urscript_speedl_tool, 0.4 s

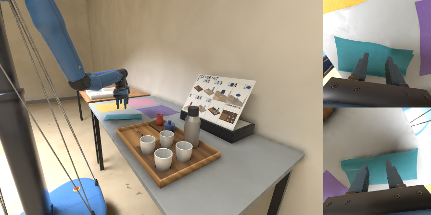R -279 324 1043, 0 100 0, -99 0 -10, 40. L -292 324 1176, 0 100 0, 99 0 10, 40. Base. Camera 1233, 1 30 96, 100 -2 0

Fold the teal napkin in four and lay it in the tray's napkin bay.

speedl(in_tool([-0.028, 0.008, 0.098, 0.00, 0.00, -0.03]), a=5) # right
rq_move(147) # right
speedl(in_tool([-0.013, -0.012, 0.098, 0.00, 0.00, -0.02]), a=5) # left
rq_move(147) # left
set_base([0.000, 0.000, 0.000])
